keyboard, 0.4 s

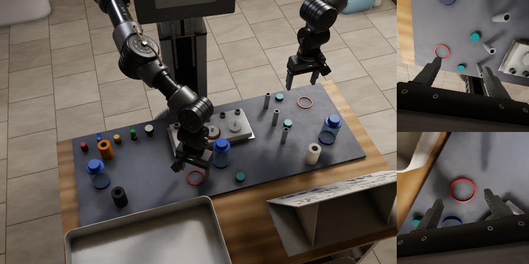R -39 1140 677, 0 100 0, -91 0 42, 80. L 327 1011 944, 0 100 0, -97 0 -26, 80. Base. Camera 1200, -2 81 59, 100 3 0

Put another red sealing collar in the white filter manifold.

L> d54 f1 w18
